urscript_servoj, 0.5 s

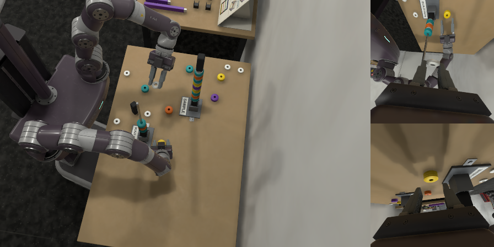R joints -16 72 6 77 -121 -54 30, 429 79 57, -32 63 -71, -89 -45 0, 52. L joints 30 8 9 113 -140 -77 43, 357 199 391, 3 -70 -71, 100 4 1, 30. Torso joints 680. Base. Camera 682 -371 1568, -12 36 -93, 92 40 4
servoj([-0.2820, 1.2647, 0.1023, 1.3484, -2.1125, -0.9381, 0.5299]) # right
rq_move(114) # right
servoj([0.5226, 0.1412, 0.1654, 1.9728, -2.4454, -1.3474, 0.7553]) # left
rq_move(173) # left
set_torso([0.680])
set_base([0.000, 0.000, 0.0000])

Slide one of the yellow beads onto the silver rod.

servoj([0.2190, 0.0424, 0.1303, 2.0076, -2.4253, -1.4043, 0.8675]) # left
rq_move(200) # left
set_base([0.000, 0.000, -0.0003])
